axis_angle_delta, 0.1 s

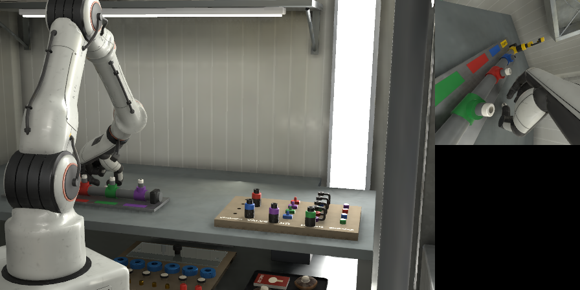R 491 452 19, 42 26 -87, -52 85 0, 9, tips 24 45 155, 25 89 157, 9 61 105, -14 57 94, -31 56 84. Base. Camera -445 -993 472, 69 70 -19, 71 -70 1

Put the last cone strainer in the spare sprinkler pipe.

position: 0.2 0.2 -0.5; rotation: 0.22 -0.93 0.30 0.1; thumb: 0.0 0.1 -0.1; index: 0.0 0.0 0.0; middle: 0.0 0.0 0.0; ring: 0.0 0.0 0.0; little: 0.0 0.0 -0.1
base: 0.0 0.0 0.0
